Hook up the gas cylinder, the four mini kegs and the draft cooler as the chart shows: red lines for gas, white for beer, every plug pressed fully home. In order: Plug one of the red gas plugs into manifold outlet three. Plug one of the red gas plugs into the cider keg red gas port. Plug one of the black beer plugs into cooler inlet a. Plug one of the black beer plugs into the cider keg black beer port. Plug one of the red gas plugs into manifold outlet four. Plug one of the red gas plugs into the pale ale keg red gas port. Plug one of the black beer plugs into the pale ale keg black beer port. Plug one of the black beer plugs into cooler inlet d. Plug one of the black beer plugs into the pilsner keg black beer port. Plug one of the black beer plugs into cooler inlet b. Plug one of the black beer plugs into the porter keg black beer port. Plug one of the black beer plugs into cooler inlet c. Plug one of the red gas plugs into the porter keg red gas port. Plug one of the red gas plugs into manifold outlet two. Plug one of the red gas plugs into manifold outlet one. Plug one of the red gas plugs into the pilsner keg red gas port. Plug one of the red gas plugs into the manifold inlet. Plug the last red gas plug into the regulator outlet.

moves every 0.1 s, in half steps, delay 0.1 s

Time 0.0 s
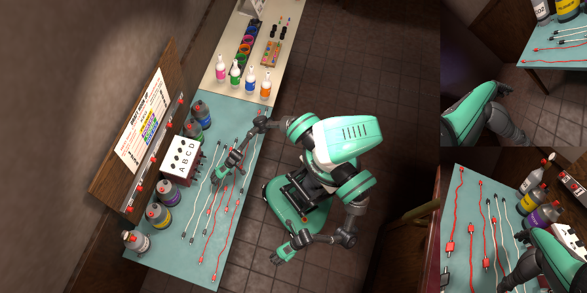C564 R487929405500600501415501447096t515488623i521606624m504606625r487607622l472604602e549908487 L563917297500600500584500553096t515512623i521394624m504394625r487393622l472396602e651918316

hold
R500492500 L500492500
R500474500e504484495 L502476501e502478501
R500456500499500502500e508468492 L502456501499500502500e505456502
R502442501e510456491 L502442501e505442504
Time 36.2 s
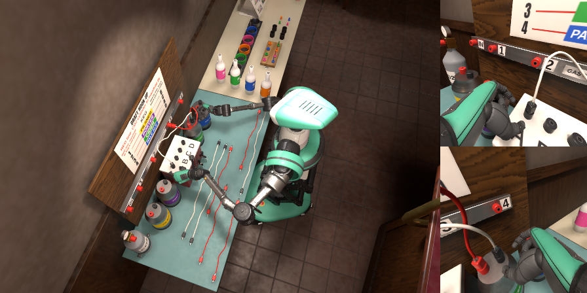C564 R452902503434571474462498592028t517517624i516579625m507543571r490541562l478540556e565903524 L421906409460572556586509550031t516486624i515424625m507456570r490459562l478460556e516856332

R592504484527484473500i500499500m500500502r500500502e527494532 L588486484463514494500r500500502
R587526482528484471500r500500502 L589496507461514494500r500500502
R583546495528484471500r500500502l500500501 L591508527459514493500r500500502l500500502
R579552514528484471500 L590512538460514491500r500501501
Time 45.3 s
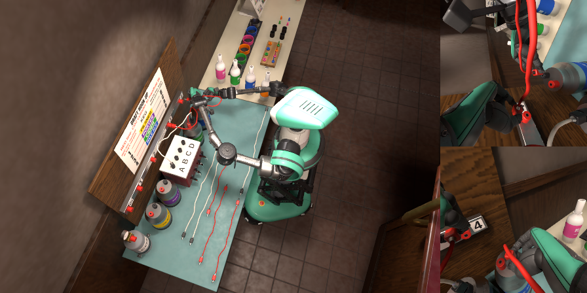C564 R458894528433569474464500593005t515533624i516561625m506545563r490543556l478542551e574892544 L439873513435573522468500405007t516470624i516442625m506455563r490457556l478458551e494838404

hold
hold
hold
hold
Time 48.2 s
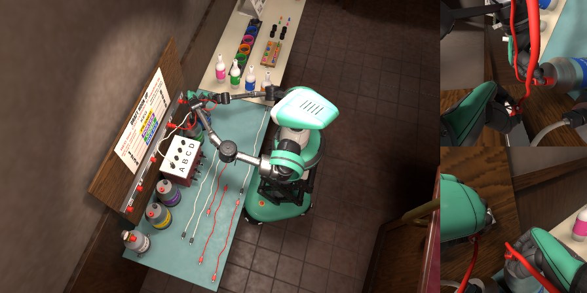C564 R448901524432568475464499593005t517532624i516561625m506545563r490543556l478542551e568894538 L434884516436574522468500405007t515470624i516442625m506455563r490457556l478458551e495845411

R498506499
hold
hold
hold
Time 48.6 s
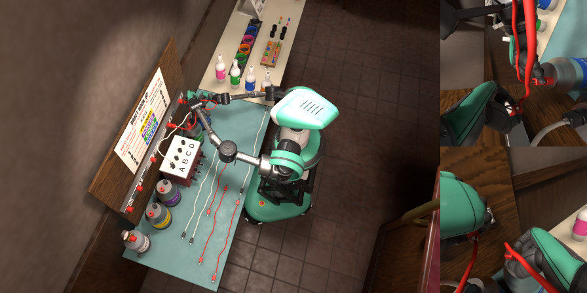C564 R448901524432568475464499593005t517532624i516560625m506545563r490543556l478542551e568894538 L433884516436574522468500405007t515470624i516442625m506455563r490457556l478458551e495845411

R500514500
R500524500
R500532500
R499536502t501534483i507465481 L493500501
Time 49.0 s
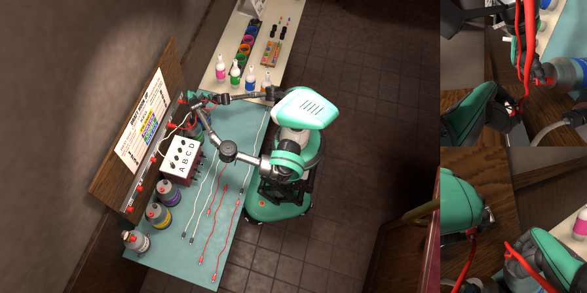C564 R448902524431568475464498593005t518533624i516560625m506545563r490543556l478542551e568895537 L433884516436574522468500405007t515470624i516442625m506455563r490457556l478458551e495845411

R497538501 L481500503
R497536501 L470500504
R495534502t501535483 L468502503
L468504503
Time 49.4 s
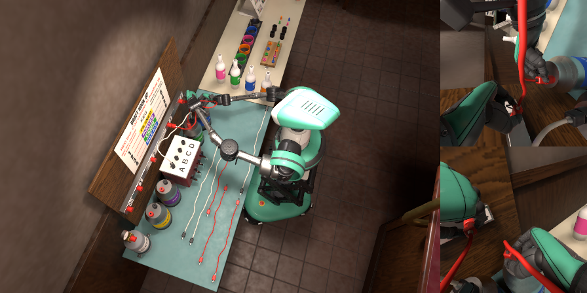C564 R448904524430567475464498593005t520532624i517560625m506545563r490543556l478542551e569896537 L432883516437574522468501405007t517470624i516442625m506455563r490457556l478458551e496846414

R492534503 L465502500
Re498498504 L463502499i507534481
L466504498
hold
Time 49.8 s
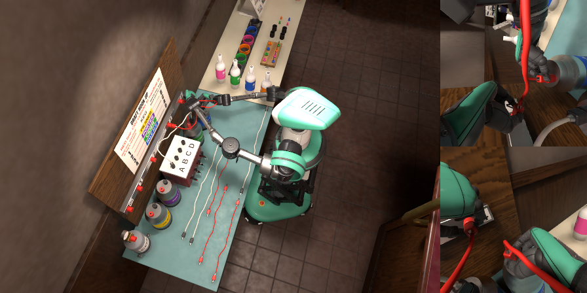C564 R448904524430567475464497593005t520532624i517560625m506545563r490543556l478542551e569896537 L431883517437574522467501406007t520470624i516442625m506455563r490457556l478458551e498847417

hold
hold
hold
R496516500t500527489i504473488 L486504498t500473490i505527487
R498502499t500510497i501490497 L496504498t499490498i501510497
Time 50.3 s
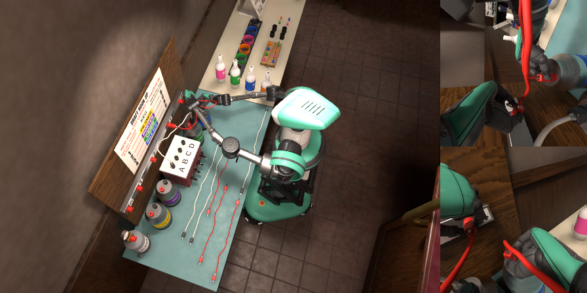C564 R448904524430567475464498593005t520532624i517560625m506545563r490543556l478542551e569895538 L430883517437574522467501405007t520470624i517442625m506455563r490457556l478458551e498847417

R497500497t500499500i500501500 L498504499t500501500i500499500
Rt501499500
Rt501499500i500502500 Lt501501499i500498500
R501502498t501498500i500501500 L498498499t500502500i500499500
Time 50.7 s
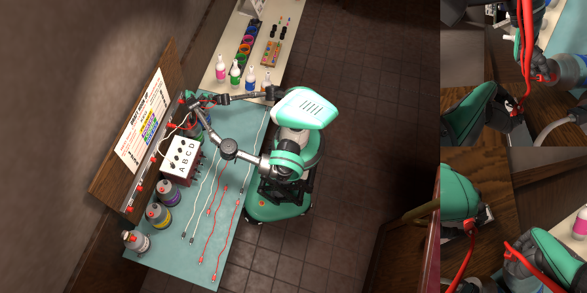C564 R448904524432569475464499593008t519530624i517562625m506545563r490543556l478542551e568895538 L430884517436574522468500405010t520472624i516440626m506455563r490457556l478458551e497846415

R514500504t500494500i500505500m500500502r500499501l500499501 L503482497t500505500i500494500m500500502r500501501l500501501
R530496511501498498500t497489500i499512500m500499505r500500503 L513460495500498500500t497510500i499486499m500499504r500500503l500501504
R553490515504496495500t496488500i499515499m500500506r500499504l500499504 L535440489500492500500t496511500i499483499m500501505r500501504l500501503e490450463
R570484516509496491500i499510500m500500506r500497505l501497505 L559432480500486500500t496507500i499489500m500502507r500502507l501501506e489428447
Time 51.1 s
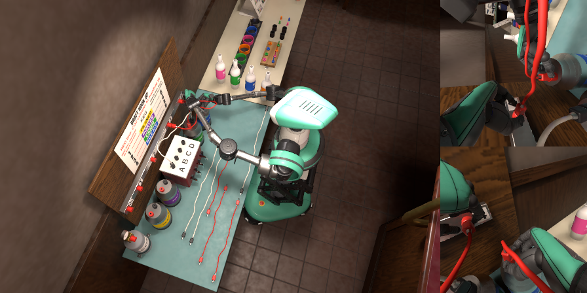C564 R451904525432569474464499593016t520525624i516568625m506544565r490543557l478541551e571895539 L431880516436574521469500405017t519476624i516434625m506455564r490457557l478459552e496844413

R580482512513494486500t497496500m500500506r500498506l501498506 L581442470500480500500m500502507
R582480508516490483500m500499505r500500504l501499504 L590454459500476500500r500500503
R579486505520488480500r500501503l500501503 L591476444500472500500m500500503r500500502l500500502
R574492507522488479500i500499500r500500502l500500502e545466537 L584488430500470500500r500500502
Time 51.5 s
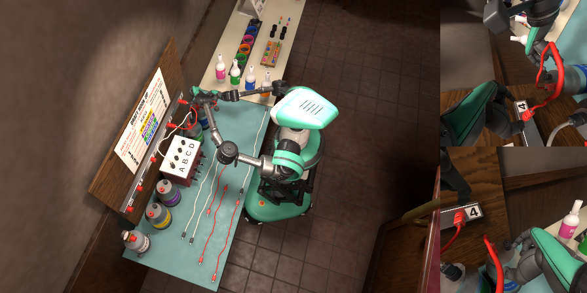C564 R466901527439576477459495591029t515517624i515578625m506544573r490541564l478539558e581892547 L445869511433573513481500402029t515484624i515422625m506457573r490459564l479460558e495829401

R571504508521488479500 L575502420498470499500m500500501
R569514511521488479500 L569510415498472499500r500501501
R570524516521488479500r500499501 L564518410498472499500r500501501
R566526519521488479500 L560522409498472499500e509484445
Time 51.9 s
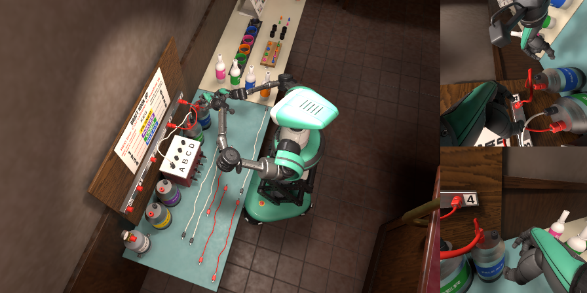C564 R481901529452586485451488586029t515517624i515577625m506543574r490541565l478539559e590885553 L461868495432573500500500400029t515484624i515422625m506457574r490459565l478460559e496821387

R564530520521486479500 L559526408498472499500e511484450
R564532520521486479500 L556530409498470499500
R561532521522488479500 L551538411498468499500
R558532522521490479500 L547548414497466501500
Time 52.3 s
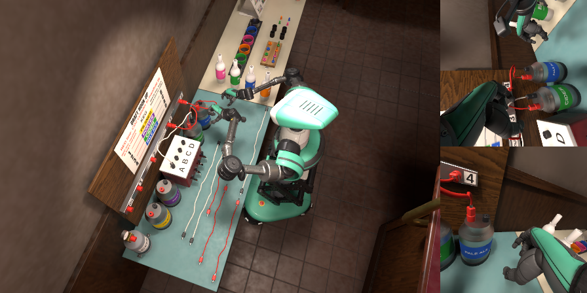C564 R495907534466594494441483579029t515517624i515577625m506543574r490540566l478539560e600878558 L473873476433573488519500402029t515484624i515422625m506456574r490460566l478460559e498818376

R555532524521488479500 L541562418497466501500
R555534524521488479500 L534574423497466501500e492518503
R555536524521488479500 L526582431498466499500e489524515
R555536524520488480500 L524588436497468501500e484532521
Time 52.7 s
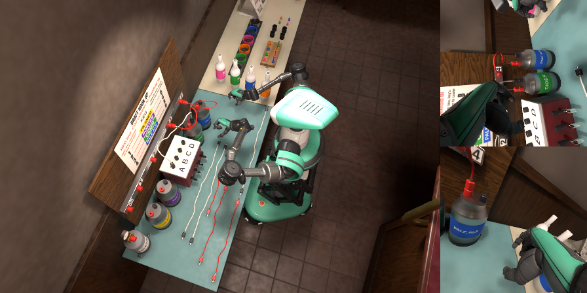C564 R507914539480598507433481571029t515517624i515577625m506543574r490540566l478539560e608870561 L482884459437573473540500408029t515484624i515422625m506456574r490460566l478460559e498821372

R556538527520488480500 L521594439497468501500e480540524
R557542525522488479500 L521594439497470501500
R557544523522488479500 L521592439498472499500
R557544523521488479500 L521590437498474499500
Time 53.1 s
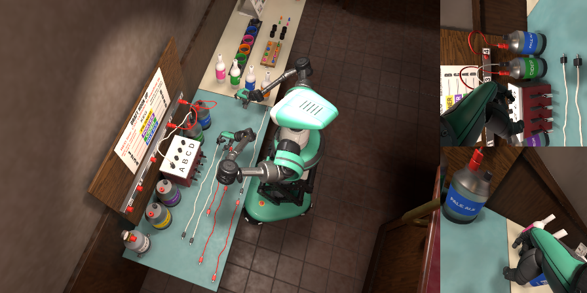C564 R519922544492598520424481563029t515517624i515577625m506543574r490540566l478539560e614861562 L487902446444572459559500419029t515484624i515422625m506456574r490460566l478460559e494829376

R560546522520488480500 L522590435497474501500e488560517
R563548521520488480500 L525588434499474502500e491558516
R563550521522488481500 L526586433499474502500e493558510
R563554521521488479500 L527586429500476500500e497564501
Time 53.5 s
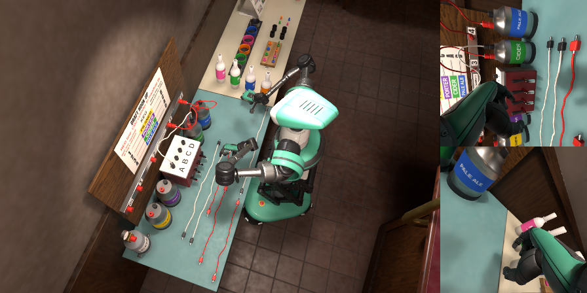C564 R531931550503594534417484553029t515517624i515577625m506543574r490540566l478539560e617855562 L492920433452572449573500431029t515484624i515422625m506456574r490460566l478460559e492840379

R562552519521488479500 L528580427499476502500e499564493
R564552518521490479500 L529576425499476502500e502562490
R568552510522490481500 L534572423497476501500
R573550504522488481500 L541570424498478499500
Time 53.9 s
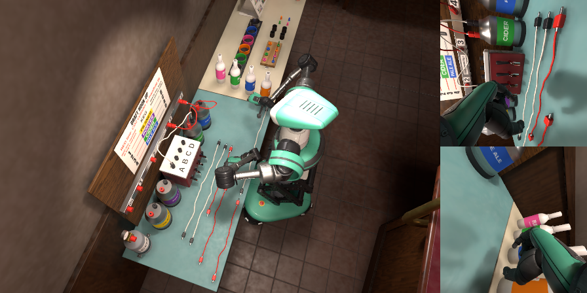C564 R544942554513587547411489544029t515517624i515577625m506543574r490540566l478539560e619855562 L498937418461571442583500445029t515484624i515422625m506456574r490460566l478460559e492853378

R575546494520488480500 L551564429500478500500
R573540489520490480500 L559558437500478500500e515564491
R562532484516492483500 L561544451500482500500e512552512
R552526486512494488500 L556534468500486500500e503530538
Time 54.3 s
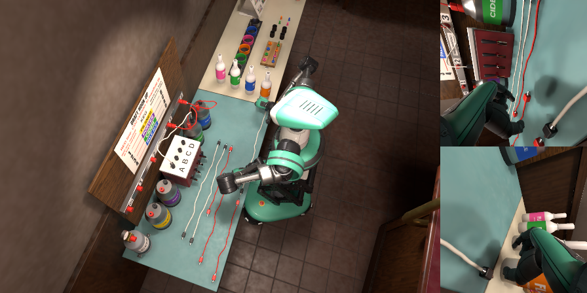C564 R559950554520577561407496536029t515517624i515577625m506543574r490540566l478539560e620858561 L508950403471571436591500459029t515484624i515422625m506456574r490460566l478460559e494866375

R537518490510496491500 L542520484501492498500e500516544
R524512495507496494500 L528514491499494497500e499508532
R512506499 L515506496
R504502500501500498500
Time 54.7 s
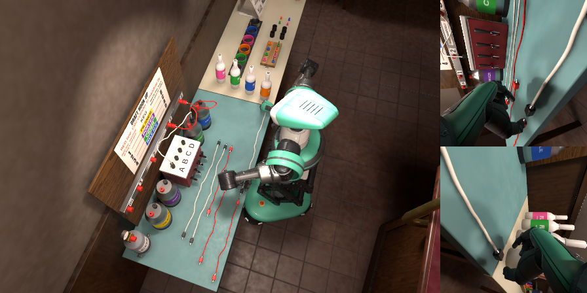C564 R567954553522571567405499532029t515517624i515577625m506543574r490540566l478539560e621862560 L518955398476571434594499465029t515484624i515422625m506456574r490460566l478460559e495871382

R501500498
L500500500
hold
hold
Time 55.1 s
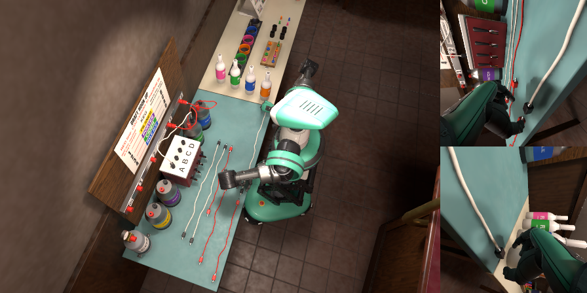C564 R568955553523570567405500532029t515517624i515577625m506543574r490540566l478539560e622862560 L518955398477571433594499466029t515484624i515422625m506456574r490460566l478460559e495871383

R497514503t500503500i500497500 L499514497500498500500t500498500i500503500
R494528504t500505500i500495500 L498528495501496498500t500495500i500505500
R494534504502500501500 L498534495501496498500i500505500
R497528501t500504500i500495500 L499530497t500496500i500505500
R500520500t500503500i500495500 L500522500t500497500i500505500
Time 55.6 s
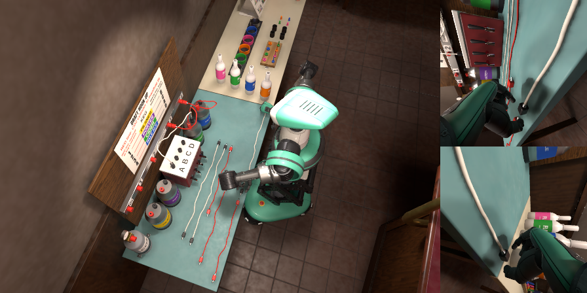C564 R567959553523570568405500532023t515520624i515573625m506543574r490540566l478539560e622866559 L518959397479571433595498468024t515480624i515426625m506456574r490460566l478460559e496873382

R502512501t500503500i500495500 L500512500t500497500i500505500
R500506500t500504500i500495500 L500506500t500497500i500505500
Ri500495500 L500502500t500497500i500505500
Rt500504500i500495500 Lt499497500i500505500
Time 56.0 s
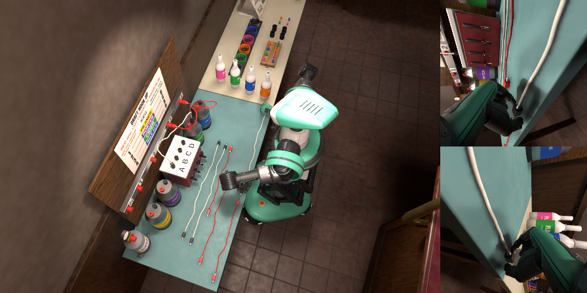C564 R567962553523570568405500532017t515524624i516568626m506543574r490540566l478539560e622869558 L518963397479571433595498468018t516477624i515432626m506457574r490460566l478460559e497875382

Rt500504500i500495500 Lt499497500i500505500
Rt500504500i500495500 Lt499496500i500505500
Rt500504500i500494500 Lt500496500i500506500
Rt500504500i500496500 Lt500496500i500506500
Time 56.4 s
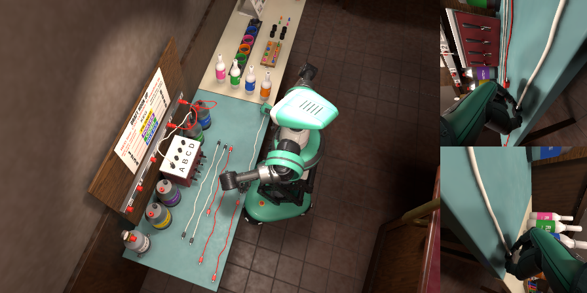C564 R567962553523570568405499532010t515528624i516562626m506543574r490540566l478539560e622869558 L518963397479571433595498468011t515473624i515437626m506457574r490460566l478460559e497875382

R500496500t501512496i502487495m500500499r500500499l501500499 L499496502t500501500i500502499
R492482499497502503500t502526490i505474488m500500497r500500497l501500497 L496482509504498502500t501487496i502514494m500500499r500500499l500500499
R480462500492504508500t504536483i507465480 L487464518510494502500t503473490i505526488m500500497r500500497l500500498
R458442505485508513500i507467481m500500497r500500497 L469446530519492502500t505462483i507533482l501500497
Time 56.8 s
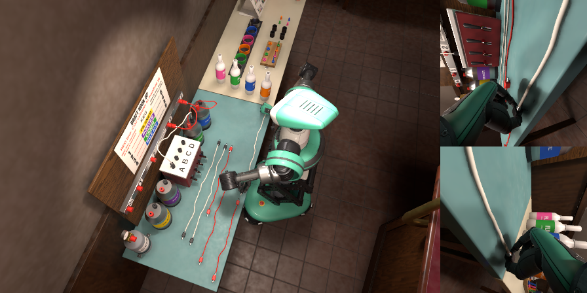C564 R566961553522571567405499532007t515530624i516559625m506543573r490540565l479539559e622868558 L518962398479572434595499468009t515473624i516441625m506456574r490460566l478460559e496875382

R440428513482510516500t504536483i507466481m500500497r500500497l501501497 L449436536525490502500m500500497r500500497
R426422519478512519500m500500497r500500497 L429430536529488504500i507533482m500500497r500500497l501499498e488420449
R420422523477514523500m500500497r500500497 L416432531531486503500m500500497r500500497l500500498e495414437
R417422524476514524500m500500497r500500497l500500498 L410432525533486504500m500500497r500500497l500500498e510428413
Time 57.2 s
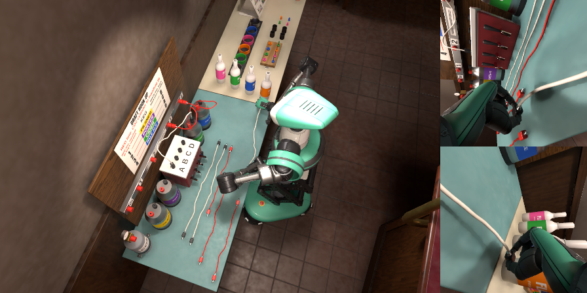C564 R555948555518580557408493539005t515531624i516559625m507544569r490540561l479540555e620857561 L509950405482581444597505475006t515470624i516442625m506456570r490460562l479460556e494863375

R417420524476514524500 L410432519533486504500m500500497r500500497l500500498e530460389
R420416521474514524500m500500497r500501497l500500498 L411430513535486505500e548484377
R424416519473514525500 L412428507535486505500i507534481m500500497r500499498l500499498e553488390
R426414518473514527500t505535484m500500497l500501499 L413424503537486506500
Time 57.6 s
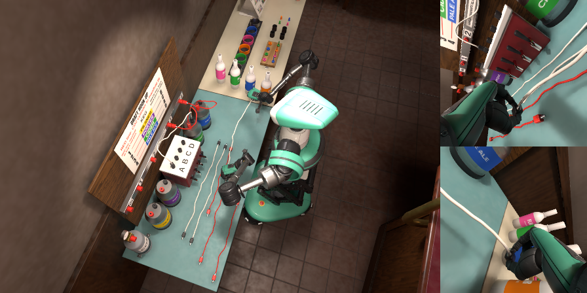C564 R538933559509591541414486550005t515531624i516559625m507544566r490540558l479540553e619846562 L491937410485591463599511487006t515470624i516442625m506456567r490460559l479460554e499853354

R427416516473516527500 L420424504537486506500
R431416513473516525500m500501498r499501499l500501499 L424424503537484506500m500499498r499499498l500499498
R432420509473514525500 L429424503537484506500
R432422505473514525500 L433424503537484506500
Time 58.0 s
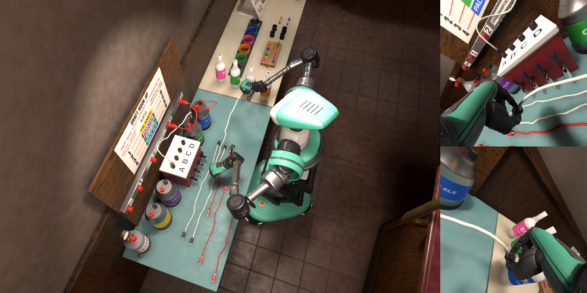C564 R523916561495597522423482562006t515531624i516559625m507544563r490541557l479541552e620841562 L474922412484598485599516501006t514470624i516442625m506456565r490459558l478459552e508848339

R430426499473516527500r500502499l500501500 L441428504537484506500m500500499r500498499
R430434491473516527500 L447432511538484504500
R429444482474514528500 L452436520537486506500e511486490
R428454470475514526500 L457442533537486506500e497482503
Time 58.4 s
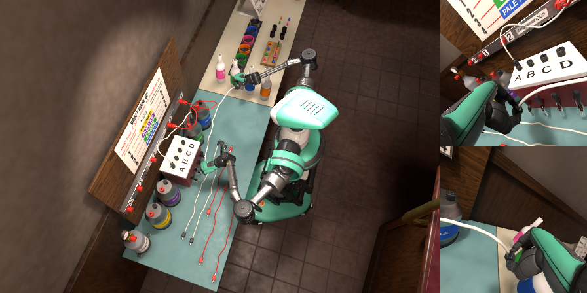C564 R509901560479598505434482573006t515531624i516559625m507545563r490543556l478542551e617847562 L461908414481598508597517517006t514470624i516442625m506455563r490457556l478458551e514846333

R427462457473516525500e443586501 L463452545537484506500
R428472441473516525500 L469464560537484506500e473492527
R428474431474514528500 L471468575537486506500e464498541
R430492425473514525500 L476484583537486506500e456506548
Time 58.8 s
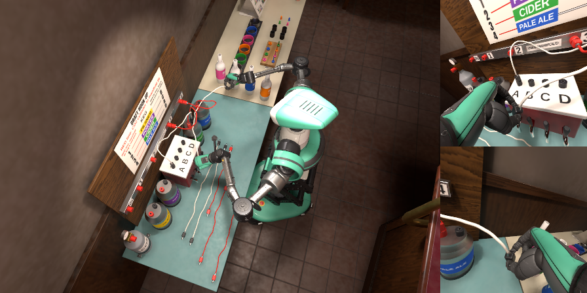C564 R494893551461592491445485582006t515531624i516559625m507545563r490543556l478542551e607863563 L453897424475592530594515532006t514470624i516442625m506455563r490457556l478458551e512843336

R426494430473516527500e423576472 L472486586537484506500
R418506448473516525500 L460500581535484505500
R412502472475514526500 L445500570535486505500
R422516494480510520500t506536483 L441514548531488505500
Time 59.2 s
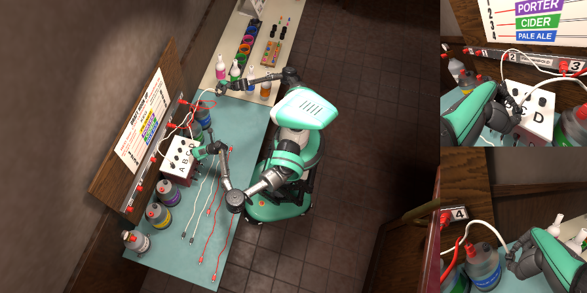C564 R478891538444580479456493590006t515531624i516559625m507545563r490543556l478542551e591879557 L446894441469581549589508544006t514470624i516442625m506455563r490457556l478458551e503843347

R434516510484510517500 L444516532524490504500
R455512517488508512500 L456516520517494501500
R472508518494506508500 L473514512513498501500
R488504512 L487508505506498501500t507465484
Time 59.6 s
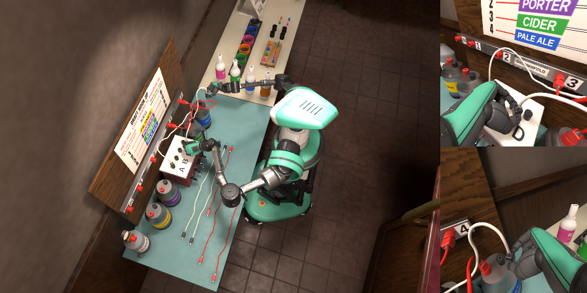C564 R463894538434570474463500593006t515531624i516559625m507545563r490543556l478542551e583886552 L435897450464571560586501551006t514470624i516442625m506455563r490457556l478458551e499848354

R496500505
R500498500500500500500 L500498500500500500500
hold
hold
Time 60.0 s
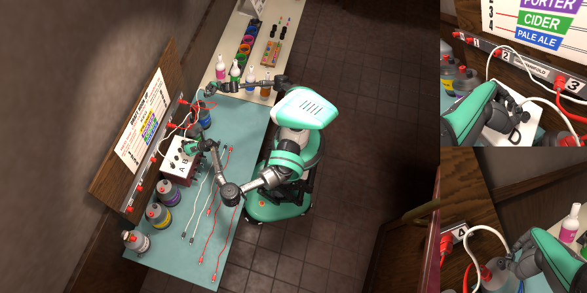C564 R462894539433569474464500593006t515531624i516559625m507545563r490543556l478542551e582886551 L433898451463569562585499552006t515470624i516442625m506455563r490457556l478458551e498849355

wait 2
R487500494 L491500511502500501500
R474502490501500498500 L483502523504500500500
R461504485 L476506533506500501500
R459506484499500497500 L476508535506500501500
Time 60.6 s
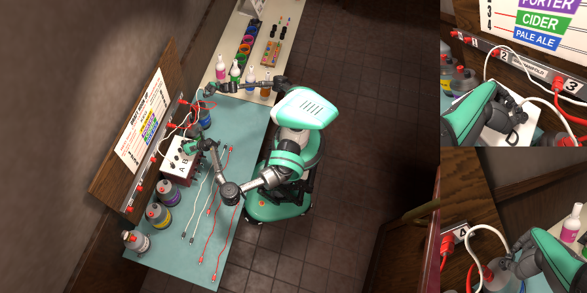C564 R459894538433569474464500593006t515531624i516559625m507545563r490543556l478542551e579887550 L432898453463568563586499552006t515470624i516442625m506455563r490457556l478458551e497849357

R467508485499500497500 L478508530e488502532
R478508490 L486508522504500502500
R489510495 L493510510502500501500
R496512498 L501514503
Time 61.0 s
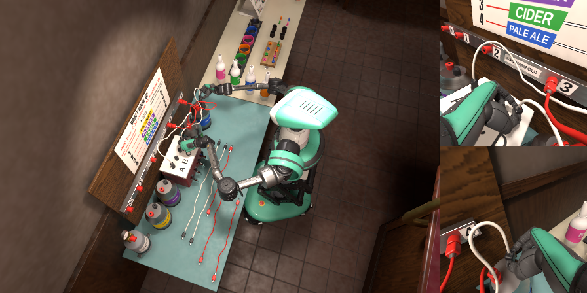C564 R452896536434571474464501593006t515531624i516559625m507545563r490543556l478542551e572888546 L427900459463566565586498552006t515470624i516442625m506455563r490457556l478458551e495850363

R500514500e504498502 L501514498
R501516498 L500516500
R502516501 L500518500
R503520499 L500518500
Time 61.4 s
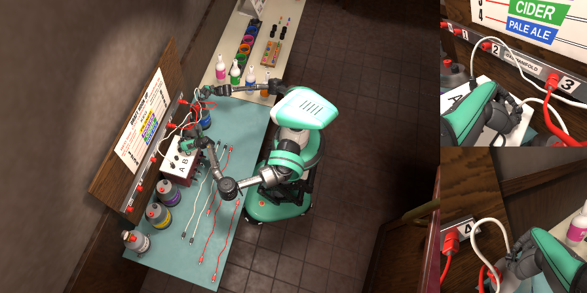C564 R452899536434570474464501593006t515531624i516559625m507545563r490543556l478542551e572888546 L427903459463566565586497551006t515470624i516442625m506455563r490457556l478458551e495852364

R501514498 L501512498
R501510498501500498500
L500506500
hold
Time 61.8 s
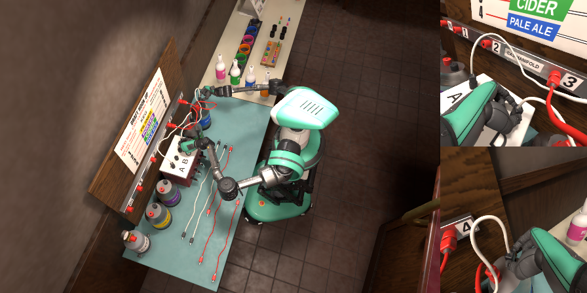C564 R452900536433570474464500593006t516531624i516559625m507545563r490543556l478542551e573889546 L427905459463566565586497552006t516470624i516442625m506455563r490457556l478458551e495853364

hold
hold
L497512501
L497522501
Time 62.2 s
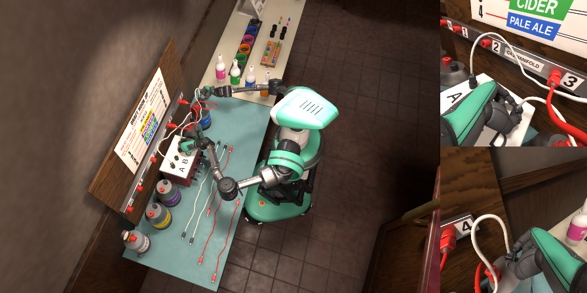C564 R452901536434570474464500593006t516531624i516559625m507545563r490543556l478542551e573889546 L427905459463566565586497552006t516470624i516442625m506455563r490457556l478458551e495853364

L497530501
R498506499 L498538499
R496514498 L497538501t502465484
R496524500 L497536503
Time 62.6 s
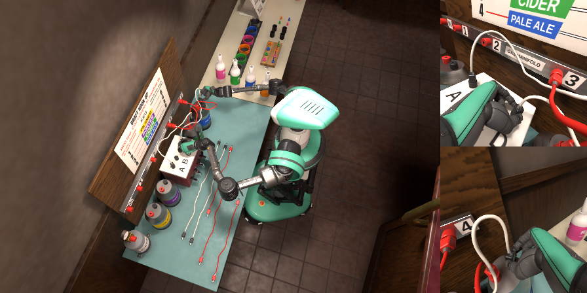C564 R452901536434570474464500593006t516531624i516559625m507545563r490543556l478542551e573889546 L427907459462565566586498552007t518470624i516442625m506455563r490457556l478458551e495855364

R497534501
R497540501
R496542500
R496544500
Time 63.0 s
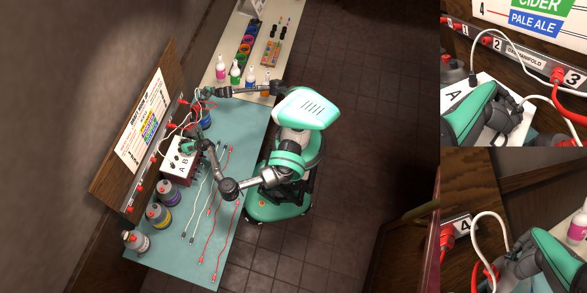C564 R452902536432569475464499593006t520531624i517559625m507545563r490543556l478542551e574890545 L427908459462564566586498551007t518470624i517442625m506455563r490457556l478458551e495855364

hold
hold
hold
hold
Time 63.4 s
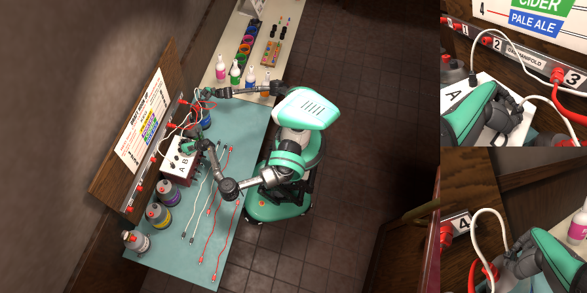C564 R452904536432569475464499593006t521531624i517559625m507545563r490543556l478542551e574890545 L427908459462564566586498551007t518470624i517442625m506455563r490457556l478458551e495856364

hold
hold
R496516498t499519494i503481493 L497516503t500481494i502518493e498494504
R497504497t501500500i500499500 L498502504t501500500i500501500e498490504
R497500497t500499500i499501500 L498500504t500501500i500499500e498492504
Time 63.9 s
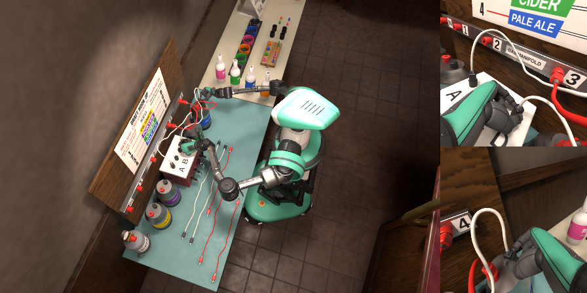C564 R452903536433570475464499593007t521530624i518559625m507545563r490543556l478542551e574890545 L427907459462565566586498551007t518471624i516442625m506455563r490457556l478458551e495855364

Rt500499500i499501500 L501502503t501501500i501498500
Rt500499499i499501499 Lt501501500
R503500499t500498499i500502499 L503498499t500502500i500498500
R517498506t497492500i499509499m500499504r500499504l501498502 L512498483498500499500t499508500i499490500m500502503r500501504l500501503
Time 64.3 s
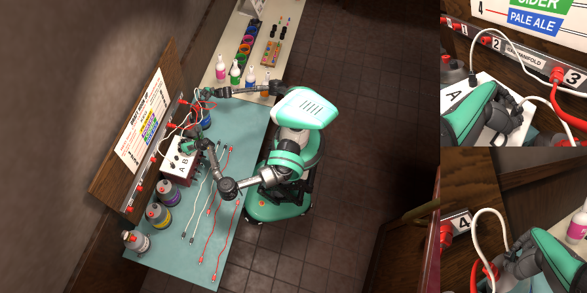C564 R452904536434571474464500593010t521528624i516562625m507545563r490543556l478542551e574890545 L427908459463566565586497552011t518473624i517439625m506455563r490457556l478458551e495854364

R538496513502498496500t496488501i499517500l500499502 L524494465496502500500t498512500i499482500m500503505
R564490520508496492500t495490501m500500507r500498507l501498506 L545488443489504500500t498509500i499485500m500501507r500502507l501502506
R581482519514492489500i499508500m500500506l500500504e562468543 L563480432481508498500t498505500i499492500m500500506l500501504e528474432
R584478509519488482500i500501500m500500506r500500503l500499503e554458542 L572476431471512496500m500499506r500500504l500500503e532466433
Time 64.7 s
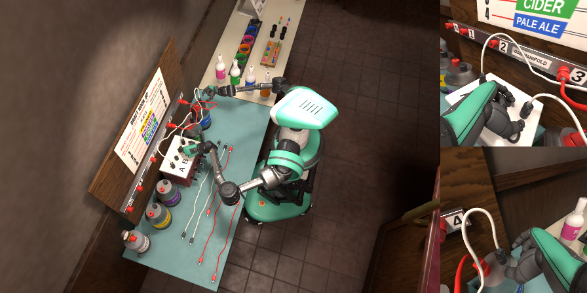C564 R461902538437574476462498593028t517518624i515578625m507544568r490541561l479540555e579889548 L433906451464569562587500550028t516483624i516423625m507457569r490459561l478460555e497853357

R574476500524486476500t499499500m499500504r500500502l500500502 L572476436465514495500t499500500r500500502l500500502e532468444
R565486492526484472500r500500502 L566486435460516495500r500500502e533472447
R560500487526484472500t499500500m500500502r500499503l500500502 L561498433460516495500m500500501
R557518484526484472500 L553508430460516495500r500500502l501500501
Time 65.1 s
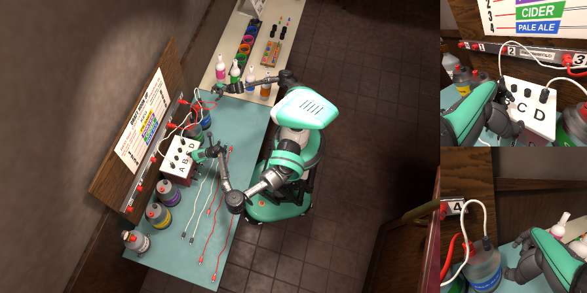C564 R476899538451586483453491588030t516516624i515577625m506544573r490541565l478540558e588881556 L448903437471583547591509540029t515484624i515423625m507457573r490459564l478460558e504847345

R555526485527484473500 L547510429460516495500r500501501
R549540493527484473500l501499501 L543514429459516495500
R544546504527484473500 L537516431460514495500l500501501
R538550517527484475500 L533518431461514494500
